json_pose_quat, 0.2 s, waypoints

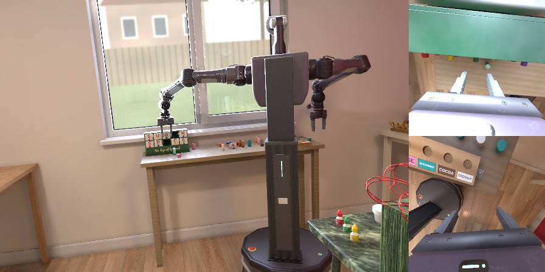R 428 -226 121, 0 0 -100, 71 -71 0, 90. L 193 770 147, 6 3 -100, 40 -92 -1, 46. Base. Camera -1686 -47 481, 94 28 -17, 27 -96 -7
{"right": {"position": [0.428, -0.226, 0.121], "rotation": [0.000, -0.924, -0.382, -0.002], "gripper": 0.090}, "left": {"position": [0.193, 0.770, 0.147], "rotation": [0.010, -0.979, -0.201, -0.033], "gripper": 0.046}, "base": [0.000, 0.000, 0.000]}

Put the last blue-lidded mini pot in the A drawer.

{"right": {"position": [0.427, -0.227, 0.121], "rotation": [0.004, -0.924, -0.382, -0.005]}, "left": {"position": [0.188, 0.733, 0.147], "rotation": [0.007, -0.979, -0.202, -0.031], "gripper": 0.049}}
